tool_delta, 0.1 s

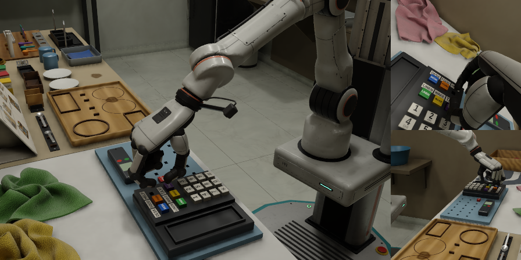R -69 581 822, -1 100 -1, -89 -1 -45, 7, tips 25 46 155, 26 86 157, 9 63 96, -14 59 85, -31 57 77. Camera 655, 1 47 88, 100 -2 0

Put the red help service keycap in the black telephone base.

R457476500500500500500t500500500i500499500m500499508r500500505l500500503
